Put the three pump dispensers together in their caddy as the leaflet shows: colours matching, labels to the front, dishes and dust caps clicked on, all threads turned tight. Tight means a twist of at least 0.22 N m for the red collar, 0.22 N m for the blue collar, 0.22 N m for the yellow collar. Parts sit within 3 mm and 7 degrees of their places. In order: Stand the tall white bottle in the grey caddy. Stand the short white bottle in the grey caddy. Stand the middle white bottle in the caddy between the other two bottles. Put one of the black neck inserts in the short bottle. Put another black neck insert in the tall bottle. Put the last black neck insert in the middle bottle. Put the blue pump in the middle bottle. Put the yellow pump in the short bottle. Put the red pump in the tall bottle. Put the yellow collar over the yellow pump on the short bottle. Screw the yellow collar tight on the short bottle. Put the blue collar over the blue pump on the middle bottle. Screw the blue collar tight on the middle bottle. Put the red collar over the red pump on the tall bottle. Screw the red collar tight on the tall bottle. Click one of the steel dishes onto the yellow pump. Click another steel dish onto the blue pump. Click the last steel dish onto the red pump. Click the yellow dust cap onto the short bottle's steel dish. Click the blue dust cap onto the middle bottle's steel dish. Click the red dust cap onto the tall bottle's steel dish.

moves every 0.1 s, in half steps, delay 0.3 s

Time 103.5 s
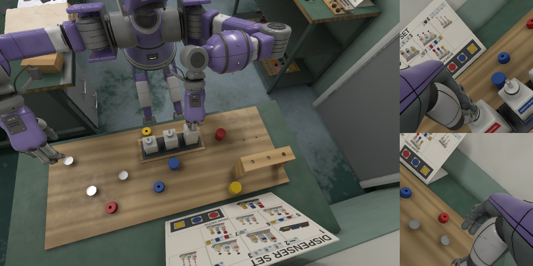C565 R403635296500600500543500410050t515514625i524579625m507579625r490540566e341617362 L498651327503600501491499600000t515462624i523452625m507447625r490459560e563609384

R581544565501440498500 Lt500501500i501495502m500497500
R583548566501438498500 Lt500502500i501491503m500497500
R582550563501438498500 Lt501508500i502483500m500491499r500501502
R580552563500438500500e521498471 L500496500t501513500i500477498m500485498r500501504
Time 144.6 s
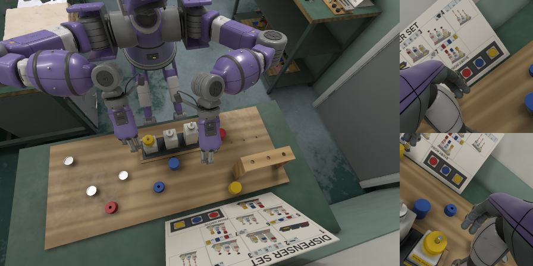C565 R449655312500600499528499404051t514514624i524579625m507580625r490540565e369604338 L507654302501600501481499598065t515493624i523414626m507413626r490460566e560613379

R399456462502492501500 L418558445500494500500e421528442
R397458462500490500500 L420562446498496499500e418530447
R402462463500490500500 L423560449498496499500
R409466467499492502500e472528531 L432560453498496499500
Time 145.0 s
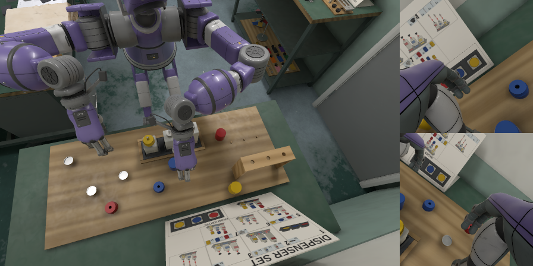C565 R429644305500600500534500406051t514514624i524579625m507580625r490540566e351610351 L489665290500600501477499597065t515493624i523414626m507413626r490460566e545616364

R425474472499494502500 L445550461498496499500
R444484479499494502500 L462538472
R472490490 L483518487
L495508496
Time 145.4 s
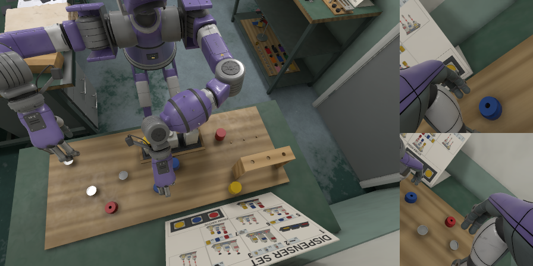C565 R409636298500600500540500408051t514514624i524579625m507580625r490540566e343615360 L474678280500600501475499597065t515493624i523414626m507413626r490460566e528623354

hold
hold
L500510500t500496500i500502500m500503500
L500520500499498502500t500494500i500504500m500505500
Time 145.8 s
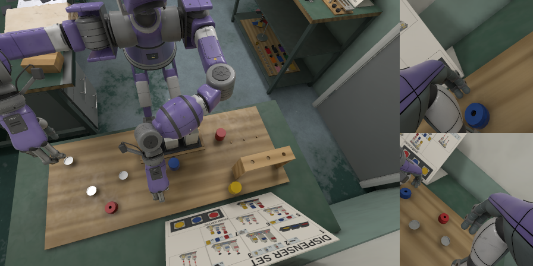C565 R404635296500600500542500409051t514514624i524579625m507580625r490540566e341617362 L470681278501600500474500597065t515493624i523414626m507413626r490460566e521626352

L500528500t500494500i500504500m500505500
L500528500t500495500i500504500m500506500
L500520500t500496500i500505500m500506500
L500512500t500496500m500506500
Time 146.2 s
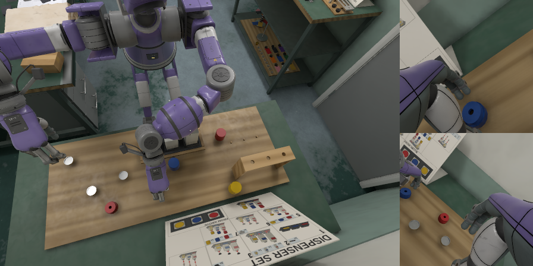C565 R404635296500600500542500409051t514514624i524579625m507580625r490540566e341617362 L470684278500600500473500596057t515489624i523416626m507417626r490460566e521627352

Lt500496500i500505500m500506500
Lt500496500i500505500m500506500
Lt500496500i500505500m500506500
Lt500496500i500506500m500506500
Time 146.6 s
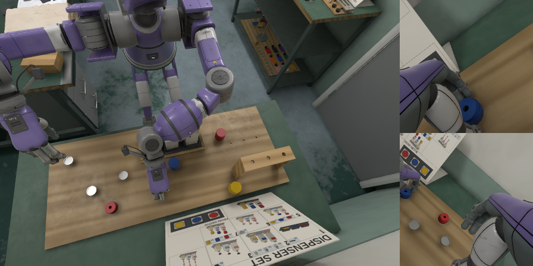C565 R404635296500600500542500409051t514514624i524579625m507580625r490540566e341617362 L470687278500600500473500596047t515485624i523421626m507424626r490460566e521630352

Lt500501500i500506500m500501499
L500496500i500506500
L499476504t500495499i500502499m500504498
L501452511t501486498i500503499m499507499r500500498e512468503
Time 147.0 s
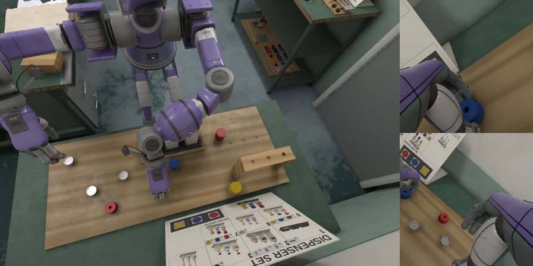C565 R404635296500600500542500409051t514514624i524579625m507580625r490540566e341617362 L470687278500600500473500596037t515481625i523428626m507430626r490460566e521630352

L508430531500496500500r500500497e523452507
L512422553500492500500t501486498i499505499m500507498r500500497
L514418567500490500500t501485497i499507498m500509497r500500497
L515416571502490501500t501484497i499508498r500500497
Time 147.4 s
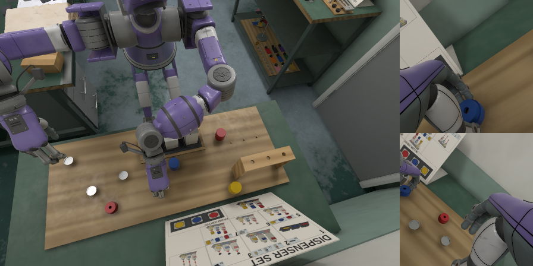C565 R404635296500600500542500409051t514514624i524579625m507580625r490540566e341617362 L470681279500600500473500596035t515481624i524430625m506431626r490460564e522627352

L517416572502490501500t501481496i499508498m500510496r500500497
L516418573502490499500i499509498r500499497e529446523
L515422577502490499500r500499497
R500500500 L516428582502490499500
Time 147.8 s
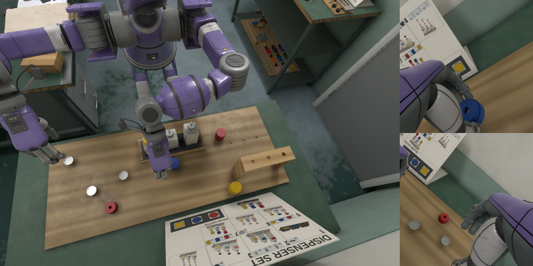C565 R404635296500600500542500409051t514514624i524579625m507580625r490540566e341617362 L473664293499600499467500594035t516480624i524430625m506431625r490460560e530617355

L519450587502490501500
L519472587502492501500t501480496i499508498r500499499
L513500568e524486519
L510516545502498499500e514486515
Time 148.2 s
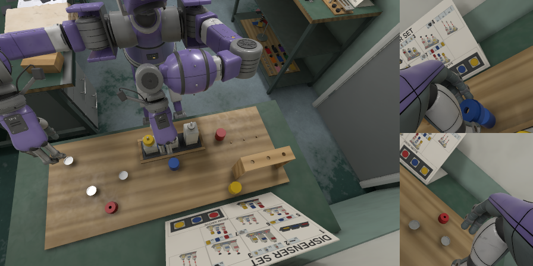C565 R404635296500600500542500409051t514514624i524579625m507580625r490540566e341617362 L477649309500600499460501592034t515481624i524431625m507432625r490459557e536608360

L504518522502498499500r500499499e508494507
Le499494502
hold
hold
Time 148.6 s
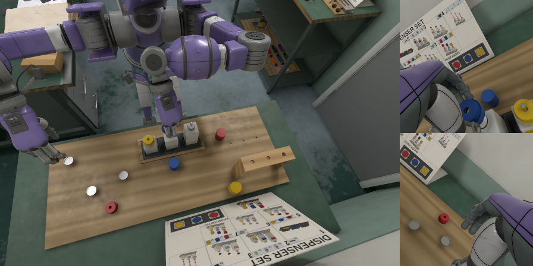C565 R404635296500600500542500409051t514514624i524579625m507580625r490540566e341617362 L479649321500600500458500591034t515480625i524431625m507432625r490458556e542604364

hold
L501502498503500497500
L501504496504500493500
L501504496505500491500
L501506496504500493500e488486499
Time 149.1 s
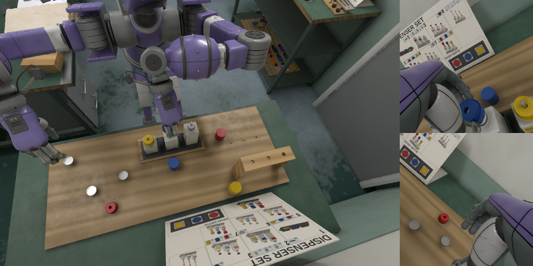C565 R404635296500600500542500409051t514514624i524579625m507580625r490540566e341617362 L479650322500600500457500590034t515480625i524431625m507432625r490457556e542603365

L501508498e491484502
L501510498501500498500
L500510500
L500514500e500500500
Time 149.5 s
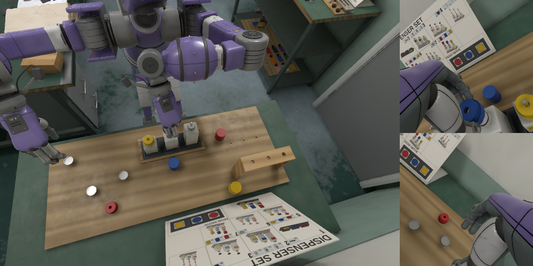C565 R404635296500600500542500409051t514514624i524579625m507580625r490540566e341617362 L480651321505600503457499590034t515480625i524431625m507432625r490457556e539602364

L500512500e500500500
L500512500
L500512500
L500512500
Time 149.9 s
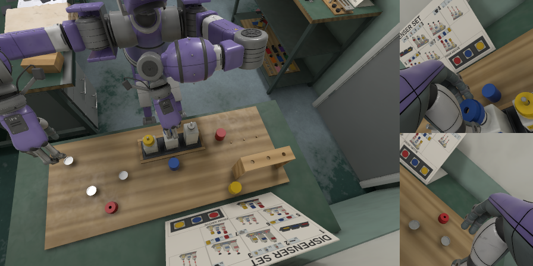C565 R404635296500600500542500409051t514514624i524579625m507580625r490540566e341617362 L480653321506600504457499590034t515480625i524431625m507432625r490457556e539601364

L500512500
L500512500
L500512500
L500512500
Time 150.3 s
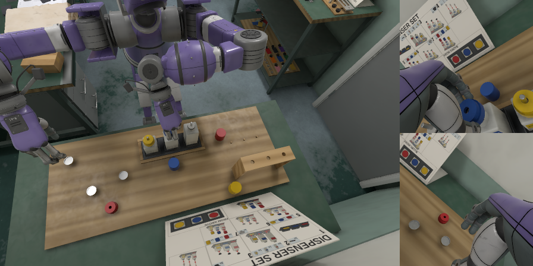C565 R404635296500600500542500409051t514514624i524579625m507580625r490540566e341617362 L480655321506600503457499590034t515480625i524431625m507432625r490457556e539602363

L500512500
L500512500
L500508500
hold
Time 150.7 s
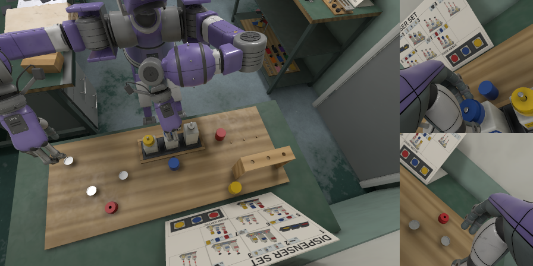C565 R404635296500600500542500409051t514514624i524579625m507580625r490540566e341617362 L480658321506600503457499590034t515480625i524431625m507432625r490457556e539604363

L500500500
hold
hold
hold
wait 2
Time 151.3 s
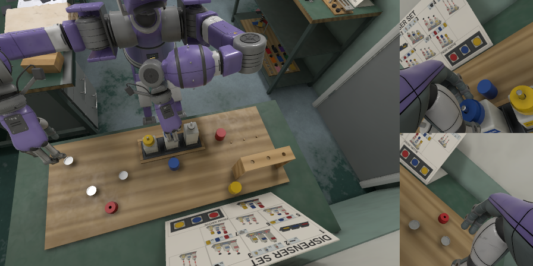C565 R404635296500600500542500409051t514514624i524579625m507580625r490540566e341617362 L480659321506600503457499590034t515481625i524431625m507432625r490457556e539605363

L500500500500524500500t502477494i498509498m499512496
L500500500500550500500t502471492i498512497m499514495
L500502500500574500500t502470491
L498502499500592500500e570524545
L498502501500602500500i498513497
L498502501499606502500
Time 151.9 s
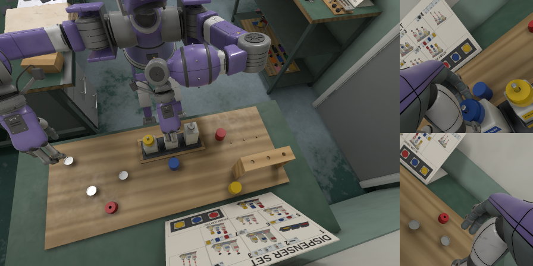C565 R404635296500600500542500409051t514514624i524579625m507580625r490540566e341617362 L480659321507600502479499598034t516480624i523431625m506432625r490457556e543606365

L498502501501602502500
Re500500500 L498502499502604501500e529532523
L498502501502604501500t500472491m500515494
L499502502501602502500
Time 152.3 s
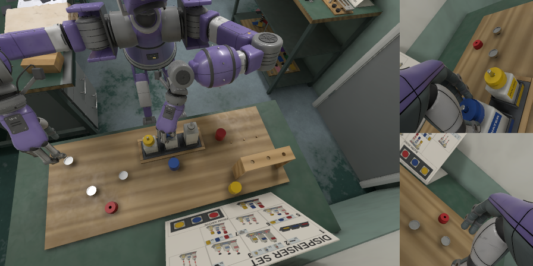C565 R404635296500600500542500409051t514514624i524579625m507580625r490540566e341617362 L479659321507600497547499588033t516479624i523430625m506432625r490457556e555611373

L499502502501602502500
L499502502499606502500
L499500502500606500500e453528453
L499500502500604500500
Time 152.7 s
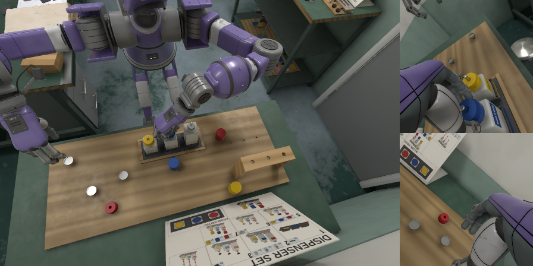C565 R404635296500600500542500409051t514514624i524579625m507580625r490540566e341617362 L479659321503600494594499535033t516479624i523430625m506432625r490457556e559619375

L499500502501604498500e429504444
L501502502501606498500
L501502502501606498500t499472492
L501500502501598498500e419484456
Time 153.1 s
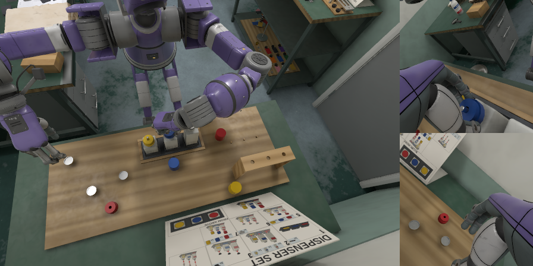C565 R404635296500600500542500409051t514514624i524579625m507580625r490540566e341617362 L478659321498600493596500472033t516479624i523430625m506432625r490457556e550625367

L499500502501564498500
hold
hold
L502500501499500498500
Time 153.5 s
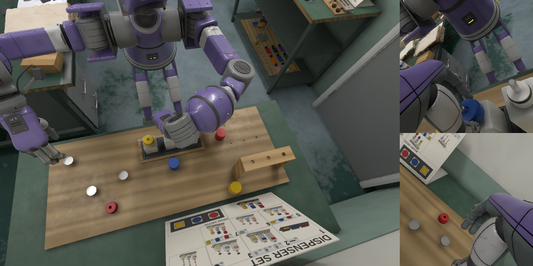C565 R404635296500600500542500409051t514514624i524579625m507580625r490540566e341617362 L479659322493600497547500412034t515480624i523430625m506432625r490457556e535625357

hold
hold
L500500500501498498500t500478495i499510498m500512496
L500502500501496498500t500493499i500503499m500504499
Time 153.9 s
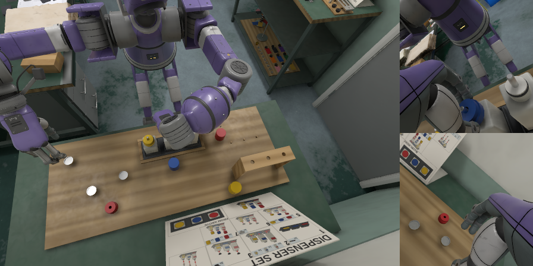C565 R404635296500600500542500409051t514514624i524579625m507580625r490540566e341617362 L479659322494600496543499410034t515480624i523430625m506432625r490457556e532624355

L498502499501496498500t500501500i500499500m500499500
L498502499502494501500i500498500
L498500499502484501500t500501500i500498500m500498500
L498500499501468498500t500501500i500497500m500498500e525496514
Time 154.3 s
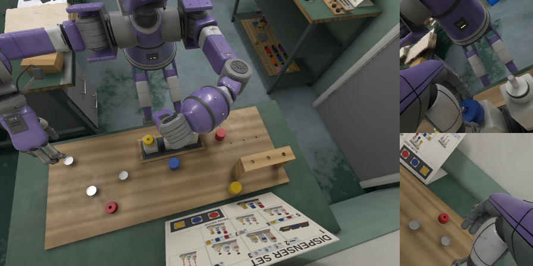C565 R404635296500600500542500409051t514514624i524579625m507580625r490540566e341617362 L479659322495600497545499411035t515481624i523430625m506432625r490457556e532624356

L498500499501436498500t500504500i500495500m500493500r500501502
L498500499501406498500i500495500r500501505e575498543
L499500498502390501500t500501500r500503506
L499498498502388501500r500502506e581490559
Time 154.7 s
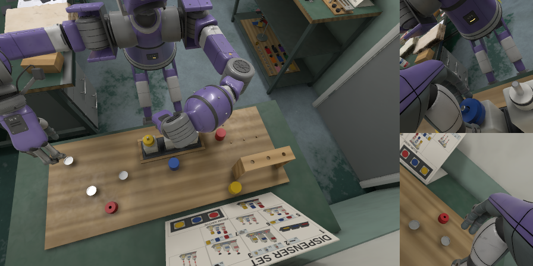C565 R404635296500600500542500409051t514514624i524579625m507580625r490540566e341617362 L478659322497600497558499419040t515483624i523427625m506429625r490457556e534624356

L499500496499388502500t500498500r500501505
L499500498499386502500e562466560
L501498498501392502500r500500502
L501498498501400502500
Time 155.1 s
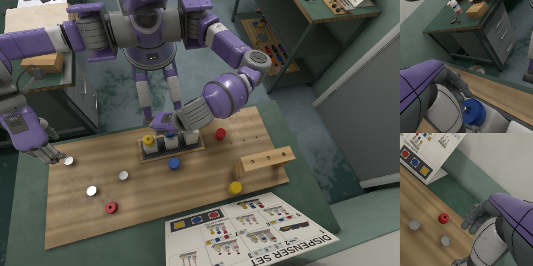C565 R404635296500600500542500409051t514514624i524579625m507580625r490540566e341617362 L478660321501600497598498482047t515485624i523423625m506423625r490460563e549623366

L501500498499402502500
L501500498499404502500
L500500500499398502500e487470494
L500500500500394500500
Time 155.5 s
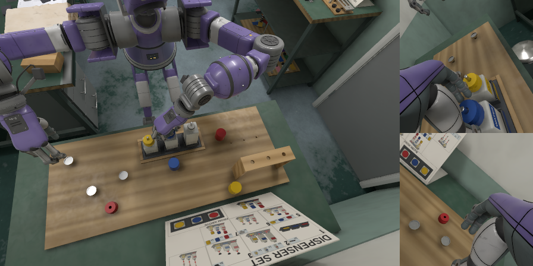C565 R404635296500600500542500409051t514514624i524579625m507580625r490540566e341617362 L478660321503600498589498546046t515484624i523423625m506423625r490460566e558615375

L501498498500390500500
L502500499498388499500
L502500501498386501500
L502500501498388499500e410462451
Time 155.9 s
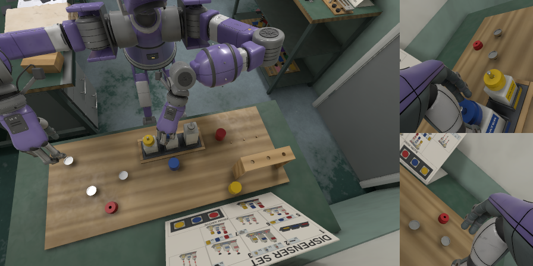C565 R404635296500600500542500409051t514514624i524579625m507580625r490540566e341617362 L478660321502600500537499593046t515484624i523423625m506423625r490460566e556608375

L501500502500388500500e405462456
L501498504501386498500e403468461
L501498504501408498500e420472475
L501500502501448498500
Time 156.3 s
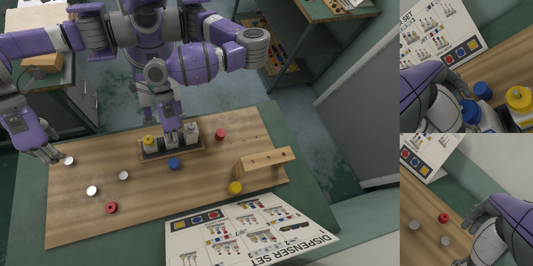C565 R404635296500600500542500409051t514514624i524579625m507580625r490540566e341617362 L479660321500600500451500587046t515484624i523423625m506423625r490460566e541602365

L501498502501484498500
L501502502
hold
L498500499500504500500t500495500i500505500m500505500
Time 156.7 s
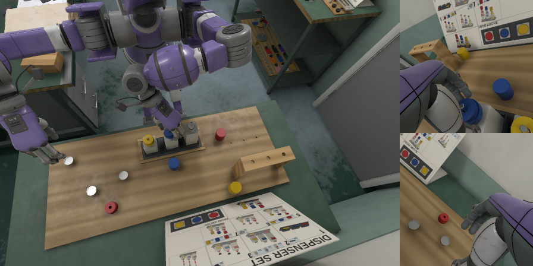C565 R404635296500600500542500409051t514514624i524579625m507580625r490540566e341616362 L479659321500600500414500551046t515484624i523423625m506423625r490460566e526596360

L500500500500510500500t500489500i500511500m500511500
L500500500500524500500t500488500i500512500m500512500
L500500500500540500500t500498500i500504500m500503500
L500502500502562501500t501489498i499503499m500503498r500500499e548500522
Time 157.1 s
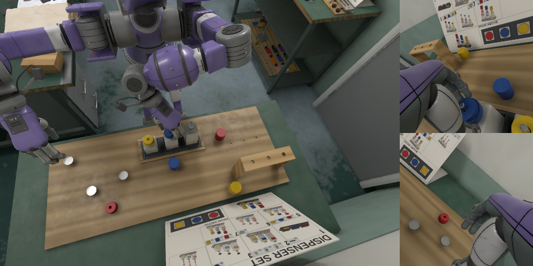C565 R404635296500600500542500409051t514514624i524579625m507580625r490540566e341617362 L479660321500600500415500553041t515481624i523426625m506426625r490460566e526597360

L500502500502586501500t502478494i499508497m500508496r500500497
L501502502500602500500t502470491i498513496m500512495e587512546
L501500502499608502500t502473491m500513495r500500497
L502500501501610502500t501471491i498516496m500516495r500500497
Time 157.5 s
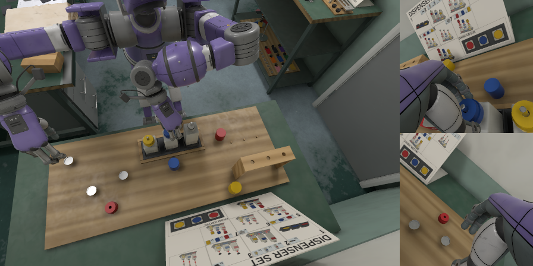C565 R404635296500600500542500409051t514514624i524579625m507580625r490540566e341617362 L479660321501600501438500578035t515479625i524429626m506429626r490460565e532596362

L500500500501610502500t501472491e577540551
L500500500499608502500r500500497
L500500500499600502500
L502500499501598502500t501471491r500499497
